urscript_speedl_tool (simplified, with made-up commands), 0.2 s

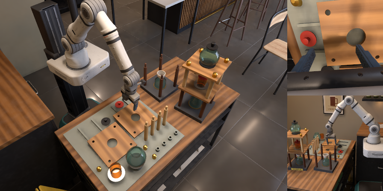R -71 965 826, -8 99 8, 69 12 -72, 89. Camera 1082, 1 73 68, 100 -2 0

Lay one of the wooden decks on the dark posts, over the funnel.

speedl(in_tool([0.002, -0.003, 0.047, 0.00, 0.00, 0.00]), a=5)
rq_move(50)
